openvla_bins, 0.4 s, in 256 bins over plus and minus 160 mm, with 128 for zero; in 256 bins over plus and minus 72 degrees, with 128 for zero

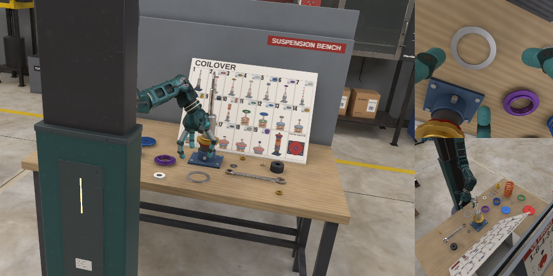R -45 48 1429, -6 92 39, -95 -17 26, 94, tips 0 -55 153, 48 27 152, -48 28 152. Base. Camera 692, 9 -92 -37

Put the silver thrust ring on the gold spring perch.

125 145 125 127 127 130 162 128 128 128 128 128 128 128 128 128 128 128 128
